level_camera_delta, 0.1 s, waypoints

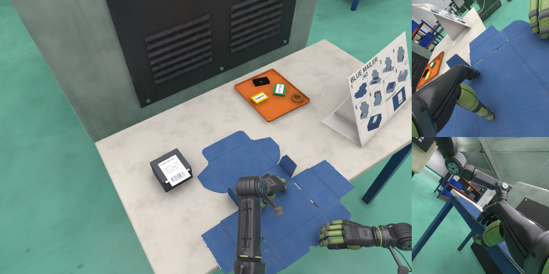R 332 988 344, -70 71 7, -71 -70 6, 32, tips 15 24 124, 21 70 125, 4 70 125, -12 71 122, -27 73 109. L 177 974 504, 2 100 3, -78 3 -62, 96, tips 15 13 123, 21 -106 124, 4 -105 125, -13 -107 122, -28 -105 102. Base. Camera 989, -5 77 63, 100 6 0

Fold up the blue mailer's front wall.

R499500502500500500501t500500500i500500500l500500500 L499511498498500501500t500499500i500500500m499498501r500500500l500500500 B500500500
